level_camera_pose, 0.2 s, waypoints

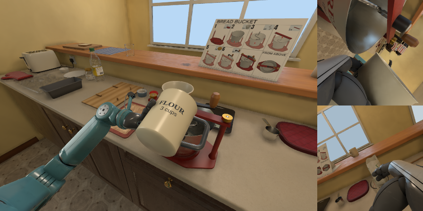R 636 193 -57, -53 37 76, 82 0 57, 96, tips 15 -18 119, 21 112 120, 4 113 122. L 24 208 250, 59 -68 -43, -66 -72 24, 96, tips 11 11 123, 22 -108 123, 4 -105 125. Base. Head 23 34. Camera 455, 0 56 83, 100 0 0
R659548236447537576582500557096t500500500i500500500m500500500 L506552313559432457434428524096t500500500i500500500m500500500 B500500500 E500500

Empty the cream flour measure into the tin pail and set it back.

Rm500499500 L506552313561431461436428528087t505451502i498533506m501517501 E499500
